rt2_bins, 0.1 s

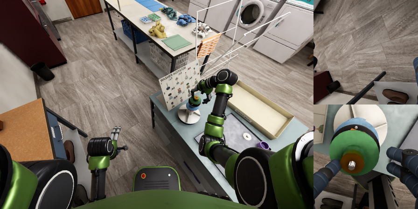R 553 -295 270, 0 0 -100, -52 -86 0, 60, tips 0 -41 146, 12 35 146, -12 36 146. L 317 225 192, 64 -1 -77, -77 1 -64, 126, tips 0 75 145, 12 -74 147, -12 -74 147. Base. Camera 102 -2 915, 54 -2 -84, -3 -100 0

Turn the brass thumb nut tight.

0 129 123 128 128 128 128 140 128 129 128 128 128 128 128 128 128 128 128 128 128 128 128 0 128 128 128 128 128 128 128 128 128 128 128 128
